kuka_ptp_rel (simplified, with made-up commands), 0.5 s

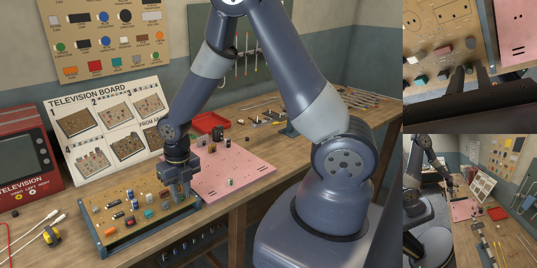R joints -17 41 106 0 33 33, 418 110 39, 0 0 -100, -28 -96 0, 24. Torso joints 525. Base. Camera -31 540 564, 57 -67 -47, -78 -63 -4

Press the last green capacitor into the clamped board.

PTP_REL {A1 1.06, A2 -6.42, A3 0.77, A4 0.01, A5 5.64, A6 -1.07}
